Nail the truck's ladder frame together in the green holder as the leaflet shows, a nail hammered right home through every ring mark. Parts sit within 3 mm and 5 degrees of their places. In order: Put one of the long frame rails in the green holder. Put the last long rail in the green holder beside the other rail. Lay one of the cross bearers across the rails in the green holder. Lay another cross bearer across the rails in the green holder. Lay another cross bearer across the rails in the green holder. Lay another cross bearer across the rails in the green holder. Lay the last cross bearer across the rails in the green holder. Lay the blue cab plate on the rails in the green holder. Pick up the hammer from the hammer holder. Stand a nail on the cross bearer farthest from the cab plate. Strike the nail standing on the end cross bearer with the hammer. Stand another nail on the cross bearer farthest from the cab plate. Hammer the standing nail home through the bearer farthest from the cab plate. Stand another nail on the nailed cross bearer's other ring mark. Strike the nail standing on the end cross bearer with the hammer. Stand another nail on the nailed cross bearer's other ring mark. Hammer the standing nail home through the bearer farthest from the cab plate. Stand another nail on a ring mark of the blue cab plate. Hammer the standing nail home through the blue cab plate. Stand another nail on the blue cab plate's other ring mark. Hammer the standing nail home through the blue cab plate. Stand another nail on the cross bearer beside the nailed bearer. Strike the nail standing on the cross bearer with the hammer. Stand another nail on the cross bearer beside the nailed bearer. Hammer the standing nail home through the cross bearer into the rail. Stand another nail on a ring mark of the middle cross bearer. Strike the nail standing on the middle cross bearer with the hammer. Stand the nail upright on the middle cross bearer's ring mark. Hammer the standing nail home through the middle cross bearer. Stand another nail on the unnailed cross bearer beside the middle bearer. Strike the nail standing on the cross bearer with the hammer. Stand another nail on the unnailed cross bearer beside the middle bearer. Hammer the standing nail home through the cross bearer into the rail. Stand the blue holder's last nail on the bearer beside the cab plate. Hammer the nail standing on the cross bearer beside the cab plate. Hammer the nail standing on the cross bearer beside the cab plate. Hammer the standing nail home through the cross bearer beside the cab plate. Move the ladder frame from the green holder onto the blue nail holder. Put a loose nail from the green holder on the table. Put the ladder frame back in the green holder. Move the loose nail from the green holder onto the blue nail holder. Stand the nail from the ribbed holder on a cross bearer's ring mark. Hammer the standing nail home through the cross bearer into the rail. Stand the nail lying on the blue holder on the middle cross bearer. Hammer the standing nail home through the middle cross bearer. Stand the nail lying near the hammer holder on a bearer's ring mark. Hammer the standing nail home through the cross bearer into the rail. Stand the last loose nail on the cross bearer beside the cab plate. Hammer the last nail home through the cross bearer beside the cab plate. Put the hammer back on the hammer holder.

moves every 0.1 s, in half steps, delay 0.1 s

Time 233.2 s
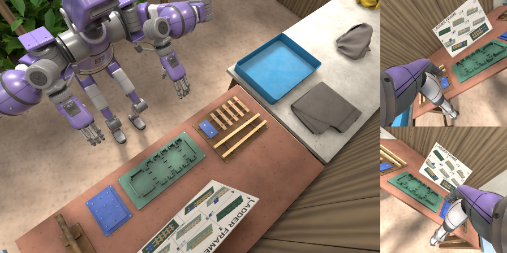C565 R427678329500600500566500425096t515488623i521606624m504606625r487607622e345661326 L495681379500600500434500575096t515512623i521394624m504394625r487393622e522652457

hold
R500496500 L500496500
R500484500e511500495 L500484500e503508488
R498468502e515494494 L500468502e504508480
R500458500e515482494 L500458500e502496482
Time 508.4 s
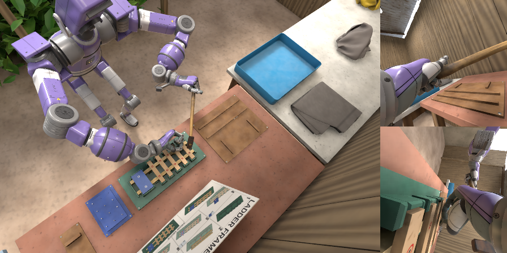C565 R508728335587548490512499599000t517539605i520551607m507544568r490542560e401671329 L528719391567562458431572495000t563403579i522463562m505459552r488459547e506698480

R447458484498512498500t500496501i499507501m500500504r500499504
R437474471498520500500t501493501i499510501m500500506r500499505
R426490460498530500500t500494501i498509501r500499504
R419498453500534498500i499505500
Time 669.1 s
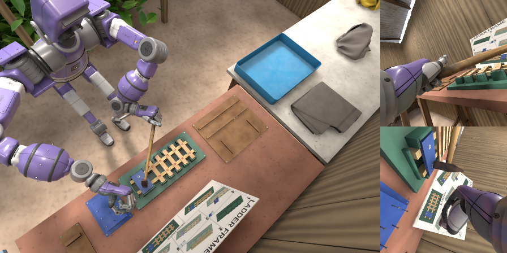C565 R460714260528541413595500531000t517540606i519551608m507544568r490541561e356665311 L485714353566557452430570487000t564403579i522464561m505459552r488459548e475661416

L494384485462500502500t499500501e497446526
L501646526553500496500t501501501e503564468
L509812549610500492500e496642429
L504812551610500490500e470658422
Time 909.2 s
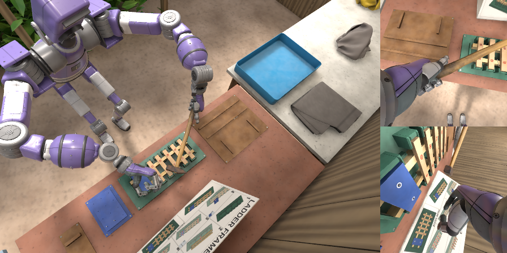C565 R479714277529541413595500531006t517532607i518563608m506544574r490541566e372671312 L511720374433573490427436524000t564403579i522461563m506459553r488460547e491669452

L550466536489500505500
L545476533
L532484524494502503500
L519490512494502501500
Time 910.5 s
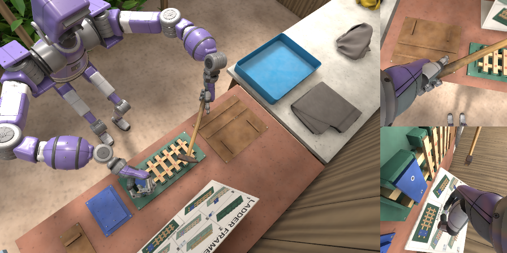C565 R469717273523541412597500526003t517534606i518561607m506544574r490540566e361673310 L521714381431571487428435527000t564403579i522461563m506459553r488460547e491669454

R413520468500514500500t500498501i500501501m500500501r500500501
R415524469500514500500
R421530467500512500500
R443542466500508500500m500500501
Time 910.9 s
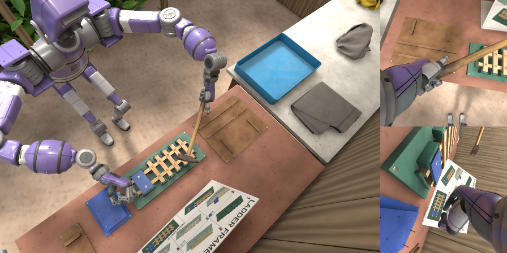C565 R450721266515541410599500516003t518534606i518560607m506544573r490540566e347677309 L521714381431571487428435527000t564403579i522461563m506459553r488460547e491669454

R469558468500506500500
R489554475
R498542484e514516498
R501520492
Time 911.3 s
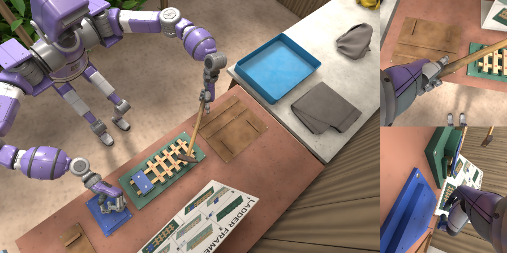C565 R444732260511541410599500512004t518533606i518561608m506543574r490540566e346682309 L521714381431571487428435527000t564403579i522461563m506459553r488460547e491669454

R500504498
hold
hold
R501506490
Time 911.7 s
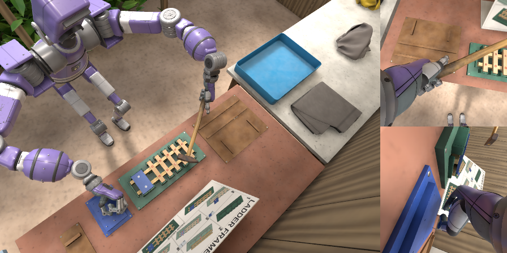C565 R444734259511541410599499512004t518533606i518561608m506543574r490540566e347682309 L521714381431571487428436527000t564403579i522461563m506459553r488460547e491670454

R502510478500500502500
R503512474
R503510476
R502504486
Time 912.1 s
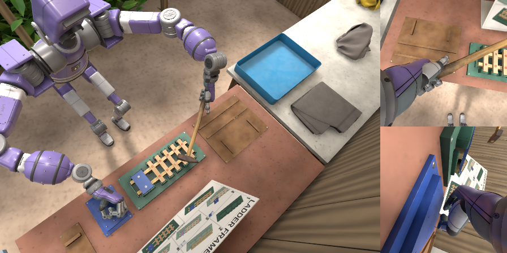C565 R444736255511541409599500512004t518533606i518561608m506543574r490540566e349683309 L521714381431571487428435527000t564403579i522461563m506459553r488460547e491670454

hold
R500500500
Rt500503500i500498500
Rt500505500i500495500
hold
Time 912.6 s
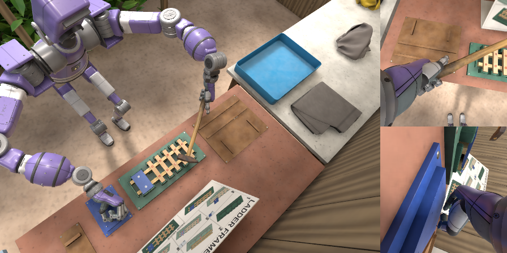C565 R445736254511541409599500512001t518535606i518559608m506543574r490540566e349683309 L521714381431571487428435527000t564403579i522461563m506459553r488460547e491670454

Ri501495500
Ri501495500
Rt500501500i501495500
Rt500502500
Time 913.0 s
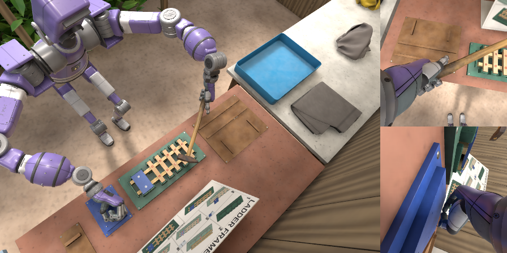C565 R445736254511541409599500512000t518538606i519553608m506543574r490540566e349683309 L521714381431571487428435527000t564403579i522461563m506459553r488460547e491670454

Rt500504500
R498500500t500504500
Rt500500499i500498499
Rt500501498i500496497m500500498r500501498
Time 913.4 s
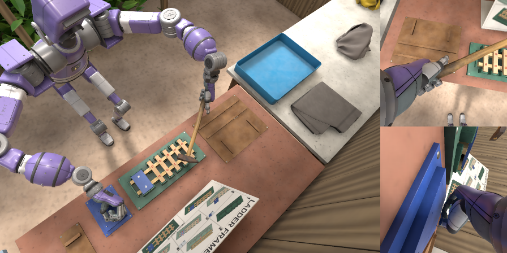C565 R445736254511541409599500512000t518541607i519552609m506543574r490540566e349683309 L521714381431571487428435527000t564403579i522461563m506459553r488460547e491670454

Rt501502498i501495497m500500497r500500497
Rm500500497
Rm500500497r500500497
Rm500500497r500500497
